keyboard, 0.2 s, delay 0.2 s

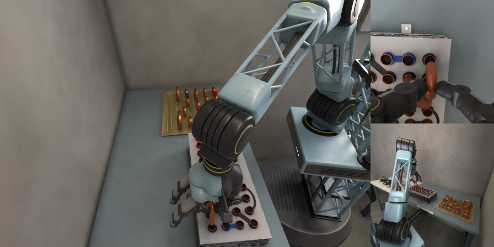R 42 534 275, -4 100 0, -100 -4 -6, 10, tips 0 -19 175, 30 95 176, 0 14 178, -30 95 176. Base. Camera 694, -3 66 75, 100 5 0

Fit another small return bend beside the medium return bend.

> f1 x10
